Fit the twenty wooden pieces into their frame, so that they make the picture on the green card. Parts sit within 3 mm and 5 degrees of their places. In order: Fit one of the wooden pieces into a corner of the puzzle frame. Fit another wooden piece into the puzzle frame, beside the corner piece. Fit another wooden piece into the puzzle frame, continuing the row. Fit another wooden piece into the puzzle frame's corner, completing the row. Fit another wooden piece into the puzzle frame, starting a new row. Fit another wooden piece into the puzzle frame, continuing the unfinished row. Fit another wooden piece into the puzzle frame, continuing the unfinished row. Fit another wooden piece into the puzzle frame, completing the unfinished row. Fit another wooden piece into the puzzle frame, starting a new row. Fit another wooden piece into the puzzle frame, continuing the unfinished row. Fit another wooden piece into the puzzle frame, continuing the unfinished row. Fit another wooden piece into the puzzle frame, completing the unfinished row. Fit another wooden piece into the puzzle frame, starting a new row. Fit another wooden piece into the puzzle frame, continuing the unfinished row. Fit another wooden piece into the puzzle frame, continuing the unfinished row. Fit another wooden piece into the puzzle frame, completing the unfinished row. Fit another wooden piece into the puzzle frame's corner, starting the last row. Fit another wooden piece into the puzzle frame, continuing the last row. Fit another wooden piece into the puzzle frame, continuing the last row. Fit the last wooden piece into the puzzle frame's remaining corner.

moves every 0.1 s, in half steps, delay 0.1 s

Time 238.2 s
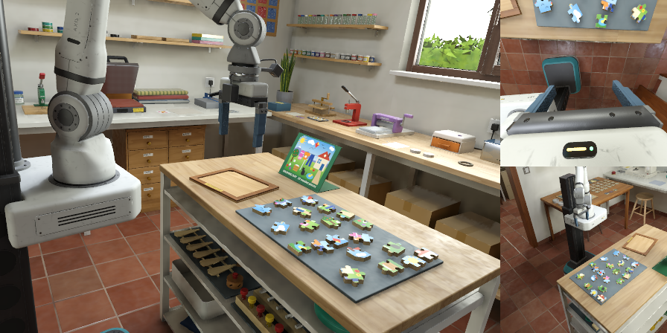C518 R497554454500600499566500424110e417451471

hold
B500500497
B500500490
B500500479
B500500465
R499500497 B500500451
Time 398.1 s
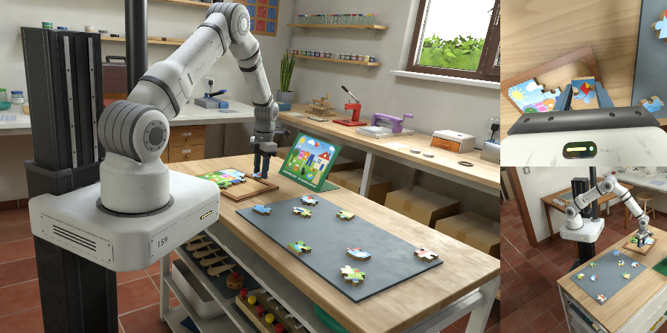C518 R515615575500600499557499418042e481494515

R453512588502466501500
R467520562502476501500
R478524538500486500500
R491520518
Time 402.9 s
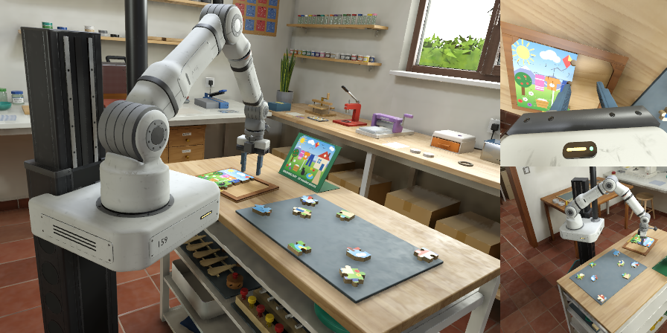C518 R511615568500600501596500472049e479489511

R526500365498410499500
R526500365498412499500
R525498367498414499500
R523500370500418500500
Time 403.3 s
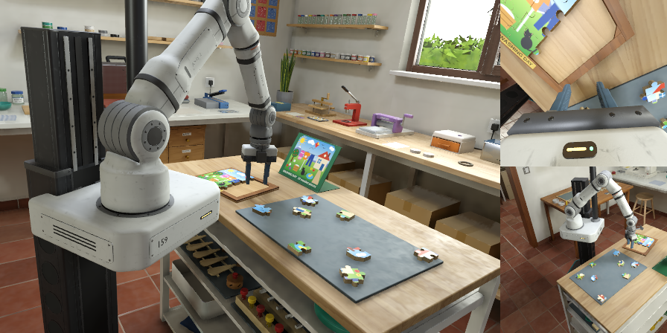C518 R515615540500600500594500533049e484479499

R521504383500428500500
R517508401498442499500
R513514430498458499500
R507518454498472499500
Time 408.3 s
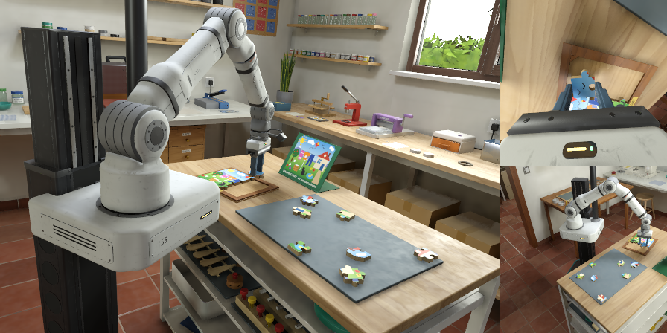C518 R515616577500600499445499417043e481496516

R498520526502540501500
R500518513502520501500
R500512504501508498500
R500506500
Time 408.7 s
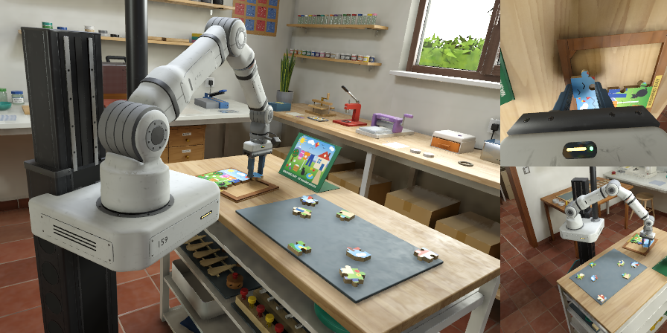C518 R514620581499600500430500429043e482500519

hold
hold
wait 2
R499504497
R499508497
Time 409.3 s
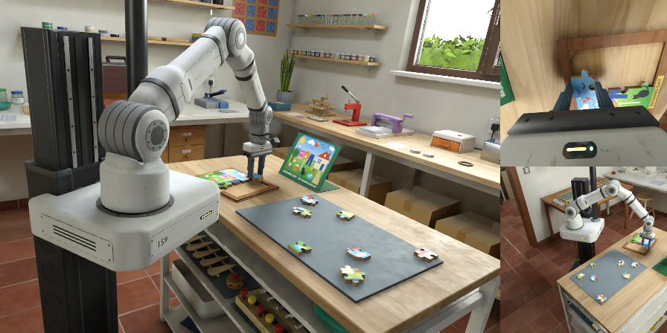C518 R514620581500600500430500429043e481500519

R501508498
R500506500
hold
R500504500
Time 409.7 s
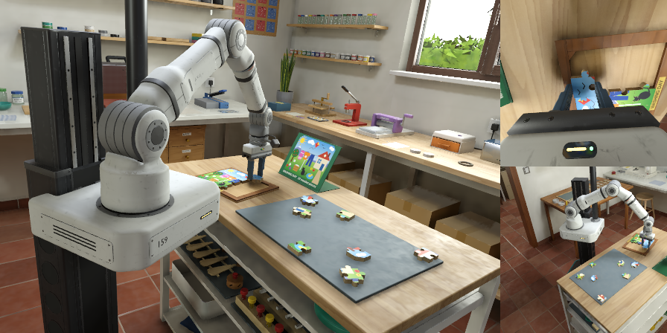C518 R514622581500600500430500429043e482501519

hold
R500504500
R500502500
R500502500
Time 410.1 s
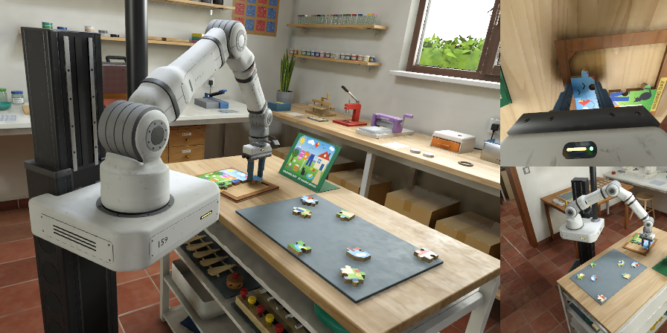C518 R514623581500600500430500429043e482502520

hold
R500500500
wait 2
R500500500
hold
R500502500
R500504500
R500504500
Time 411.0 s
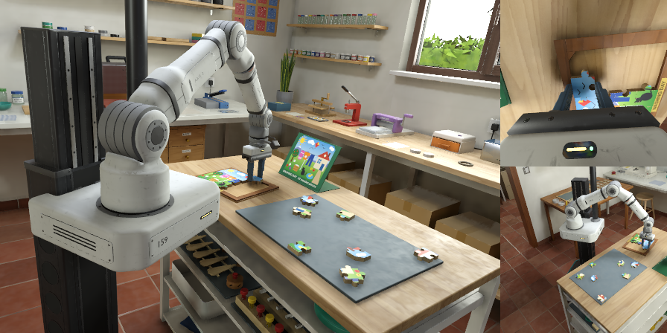C518 R514623581500600500430500429043e482502520

R500504500
R500504500
R500506500
R500506500
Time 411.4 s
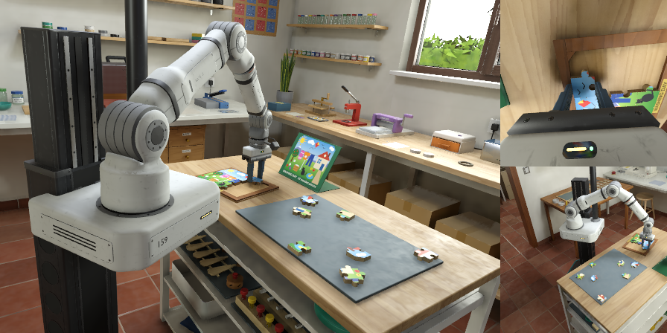C518 R514624581500600500430500429043e482503520

hold
R500502500
R500502500500500500510
R500502500500500500507
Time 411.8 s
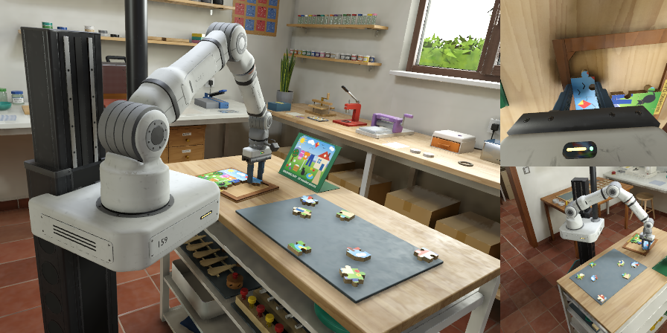C518 R514625581500600500430500429043e482503520

hold
R500500500
hold
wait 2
R501488498
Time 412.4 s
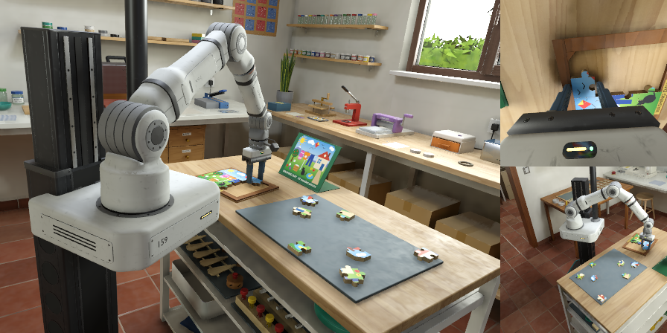C518 R514625581500600500430500429050e482503520

R502474496500500500513
R513458488500502500500
R531454475500504500500
R559462449500510500500
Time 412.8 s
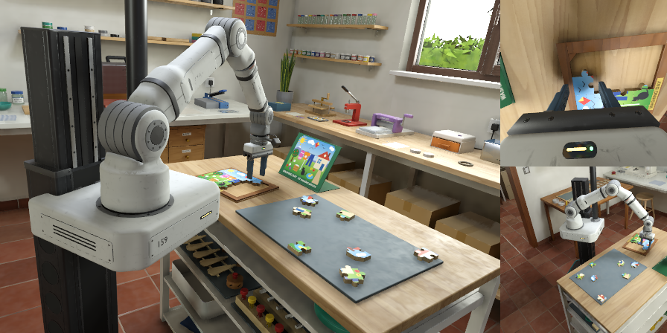C518 R517618578500600500429500430063e483498517

R584474428500514500500
R599488415499516502500
R605496412500516500500
R605500412500516500500
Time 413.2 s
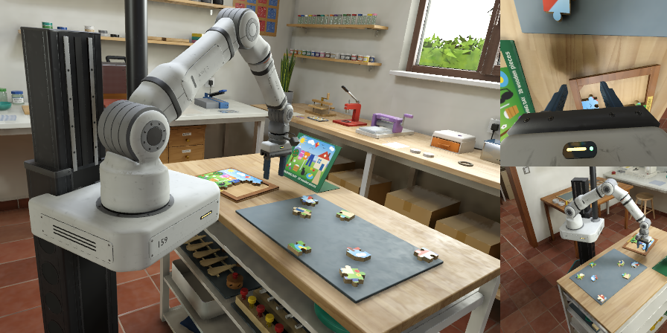C518 R536615562500600500422500438063e493494507

R602500413500516500500
R591504423500514500500
R578510434498512499500
R555514454498508499500
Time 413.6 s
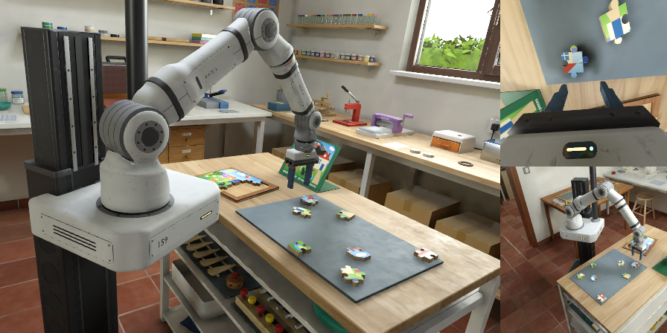C518 R554616545499600500416500446063e503495499

R536518469
R516518486500502500500
R506514496
R500506500
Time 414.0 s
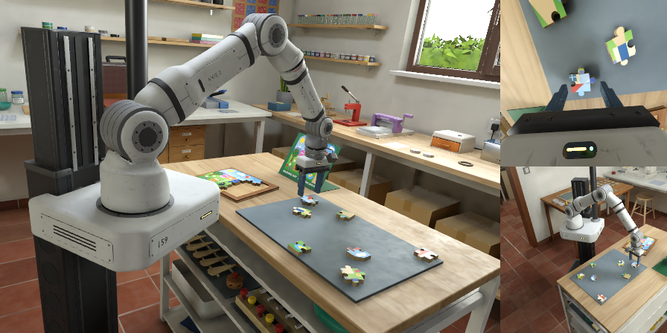C518 R559619541499600500415499448063e507497497

hold
hold
hold
R502510501
R502520501
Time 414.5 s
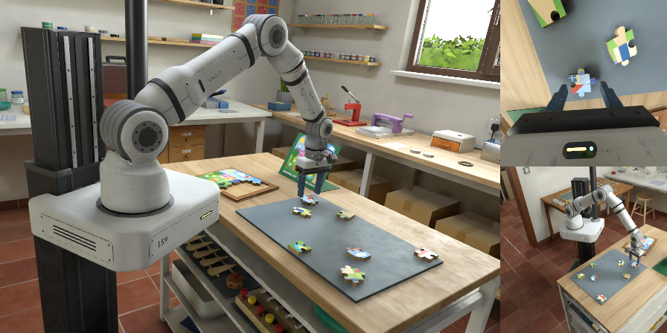C518 R559619541499600500415500448063e507498497

R502524501
R500520500
R500512500
R500508500
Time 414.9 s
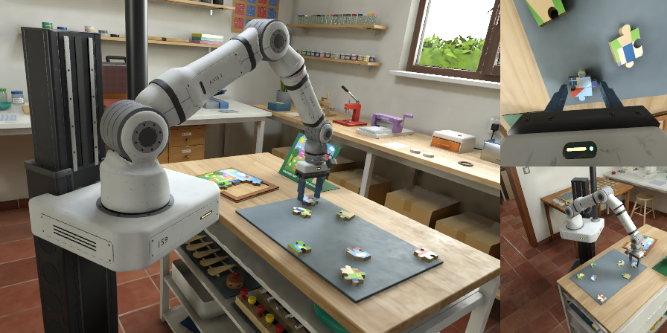C518 R559624541499600500415499448063e508501498

R500504500
hold
hold
R500500500500500500460
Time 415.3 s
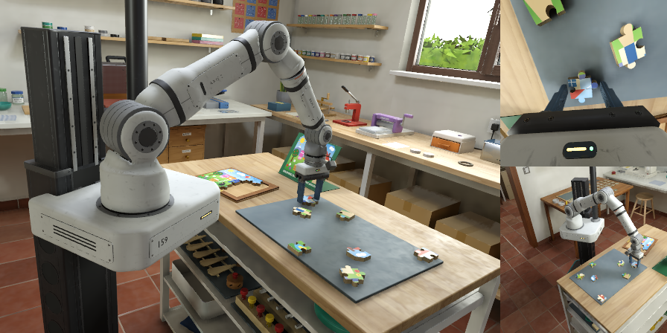C518 R559625541499600500415500448063e508501499

R500500500500500500460
R500500500500500500460
R500500500501500498460
R500500500500500500490
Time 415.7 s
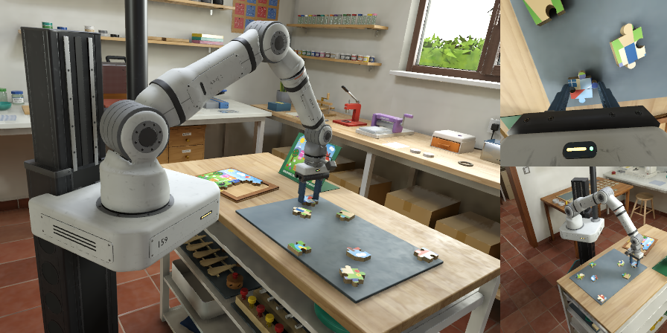C518 R559625541499600500415500448054e508501499

R500500500500500500490
R500500500500500500490
hold
hold
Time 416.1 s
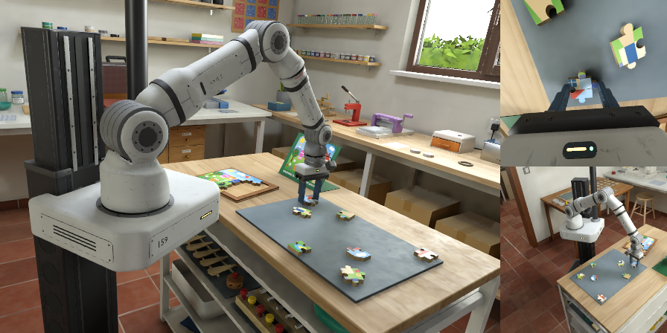C518 R559625541500600500415500448054e508501499

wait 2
R500486500
R500472500500498500500
R494464504500480500500
R484466510500458500500
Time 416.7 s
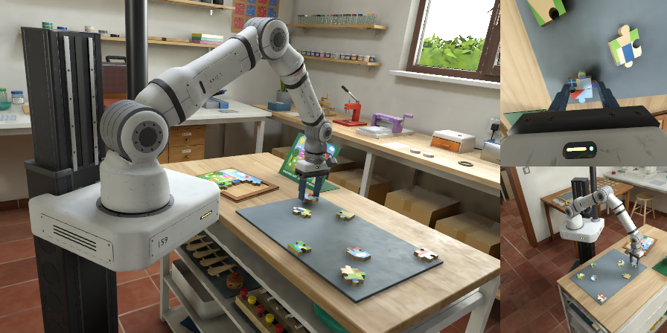C518 R559620541500600500418500443054e507498498

R472472515500434500500
R466478519500414500500
R462484521500402500500
R461490523500398500500
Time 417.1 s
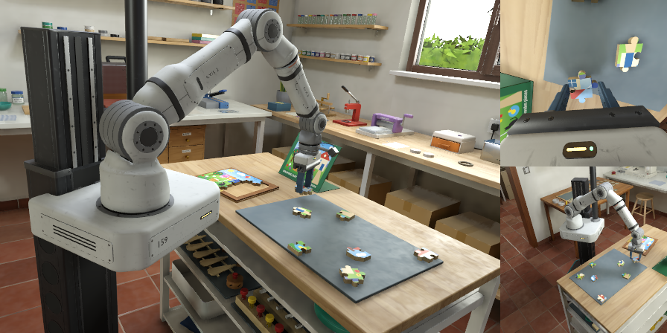C518 R552616545500600500461500408054e502494499

R459494524500396500500
R460496522500396500500
R460498522500396500500
R460500522500396500500
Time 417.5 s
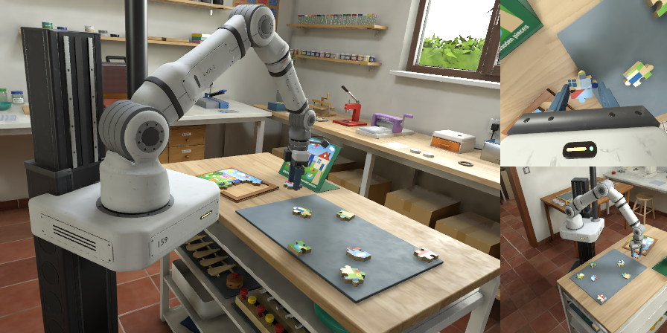C518 R544615550500600500533500406054e498492501

R461500523500396500500
R461498523500398500500
R461498523502398501500
R460500522502396501500
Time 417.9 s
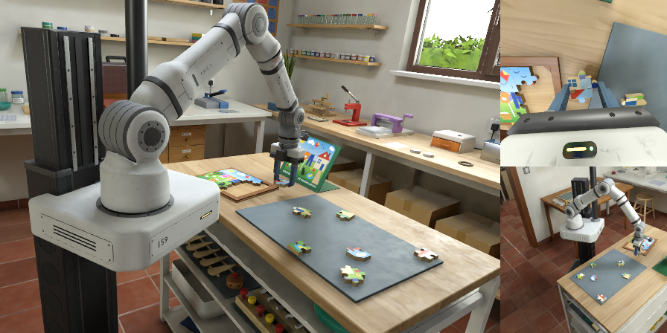C518 R536615555500600500588500452054e493491504

R460500522500396500500
R460500522500396500500
R461498523500396500500
R461500523500396500500
